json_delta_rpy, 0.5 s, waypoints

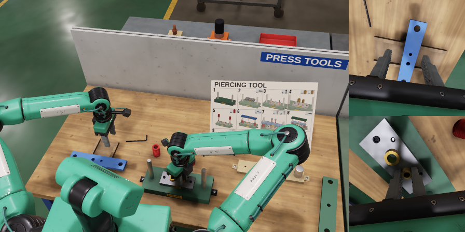R 451 -142 59, 0 -1 -100, 83 -56 1, 17. L 550 153 161, 0 0 -100, -100 9 0, 55. Base. Camera -319 -281 1231, 68 13 -72, 13 -99 -6

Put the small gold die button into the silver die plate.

{"right": {"position": {"x": -0.3, "y": -0.3, "z": 0.2}, "rotation": {"roll": -0.1, "pitch": 0.1, "yaw": 0.0}, "grip": 0.26}, "left": {"position": {"x": 0.2, "y": -0.2, "z": -0.2}}, "base": {"forward": 0.0, "left": -0.1, "turn_left": 0.0}}
